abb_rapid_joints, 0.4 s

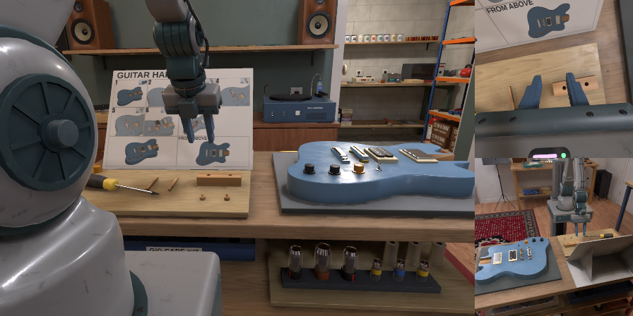R joints 7 17 1 128 0 12 0, 524 -26 981, 39 -5 -92, -10 -99 1, 36. Torso joints 546. Camera -96 -152 1134, 95 7 -31, 7 -100 -2
MoveAbsJ [6.6,17.1,1.1,127.8,0.1,12.3,0.3], vmax, fine, tool0;
g_MoveTo 36.1;
Set_torso [546.2];

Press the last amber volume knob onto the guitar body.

MoveAbsJ [-17.0,19.8,-7.1,123.1,-9.5,15.3,12.7], vmax, fine, tool0;
